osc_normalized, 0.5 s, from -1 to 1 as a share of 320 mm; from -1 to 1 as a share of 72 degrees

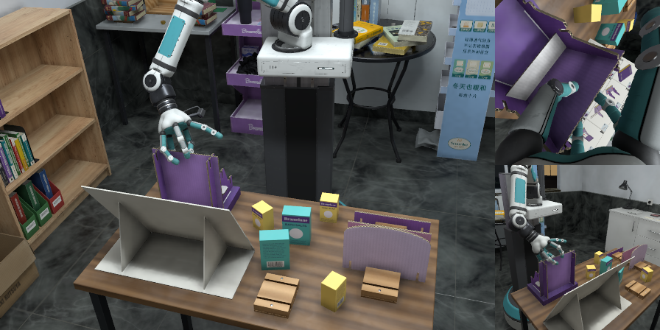R 592 -248 207, 52 46 -72, 86 -29 43, 42, tips 0 -10 146, 110 -36 130, 21 31 147, -22 31 147, -35 -11 147. Base. Camera 1863 260 1035, -81 -21 -54, -21 98 -6

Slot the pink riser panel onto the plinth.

[-0.004, -0.052, 0.080, 0.000, 0.000, 0.000, 0.46, 0.000, 0.000, 0.000, 0.000, 0.000, 0.000, 0.003, 0.000, -0.001, 0.000, 0.000, 0.000, 0.000, 0.000, 0.000, 0.000, 0.000, 0.000]
